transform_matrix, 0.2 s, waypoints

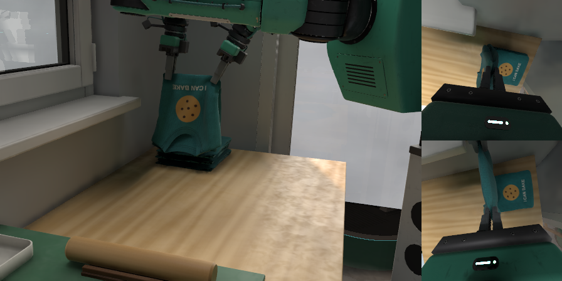R 534 243 1043, 27 37 -89, 73 -68 -6, 5. L 634 353 1044, 3 11 -99, 72 -69 -5, 7. Base. Camera -681 875 1219, 86 -44 -26, -45 -89 4
right matrix: 0.623 0.734 0.270 0.534 0.639 -0.677 0.366 0.243 0.451 -0.056 -0.891 1.043; gripper: 0.005
left matrix: 0.688 0.725 0.034 0.634 0.718 -0.687 0.113 0.353 0.105 -0.053 -0.993 1.044; gripper: 0.007
base: 0.000 0.000 0.000

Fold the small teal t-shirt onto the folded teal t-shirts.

right matrix: 0.608 0.735 0.299 0.511 0.634 -0.677 0.374 0.264 0.478 -0.038 -0.878 1.054; gripper: 0.000
left matrix: 0.688 0.725 0.034 0.612 0.718 -0.687 0.110 0.375 0.103 -0.052 -0.993 1.056; gripper: 0.006
